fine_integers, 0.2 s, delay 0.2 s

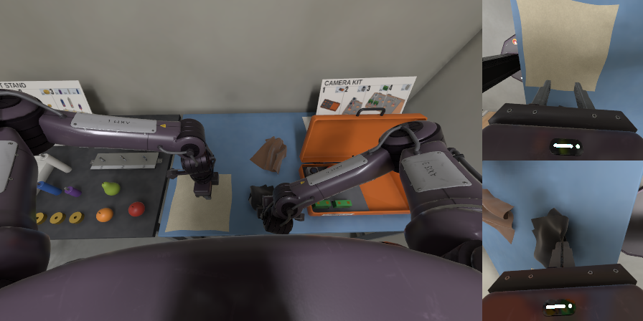R 324 -112 33, 46 0 -89, -89 0 -46, 2. L 371 102 123, 1 1 -100, 100 -5 1, 47. Base. Head -3 58. Camera 124 -4 724, 52 -3 -85, -5 -100 0
32404,-11172,3285,-19522,19507,-4785,209,37125,10229,12280,-22768,-21619,-145,4680,0,0,0,-492,10189

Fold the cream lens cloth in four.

30540,-11073,2936,-19480,19433,-4852,452,37143,10258,12297,-22766,-21621,-143,4680,3,1,2,-489,10175
